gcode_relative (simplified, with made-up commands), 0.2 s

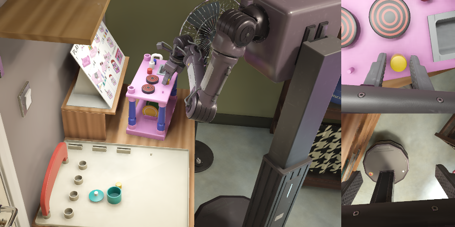R 410 -170 1220, 0 0 -100, 0 -100 0, 110. L 446 222 1009, 25 15 -96, 52 -86 0, 35. Base. Camera -754 1026 1995, 64 -45 -63, -53 -85 7

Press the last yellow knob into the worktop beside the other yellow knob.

T1 G91 G1 X-0.3 Y-0.2 Z0.1
T2 G91 G1 X-0.8 Y-0.4 Z11.8
